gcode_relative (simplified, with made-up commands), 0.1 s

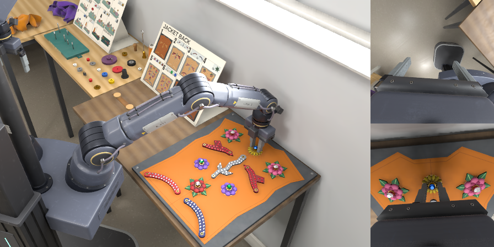R 405 -663 37, 0 0 -100, -56 -83 0, 27. L 340 299 259, 0 0 -100, 0 -100 0, 110. Base. Camera -644 -695 1086, 71 21 -68, 29 -96 0

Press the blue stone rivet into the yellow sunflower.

T1 G91 G1 X0.2 Y0.1 Z0.9
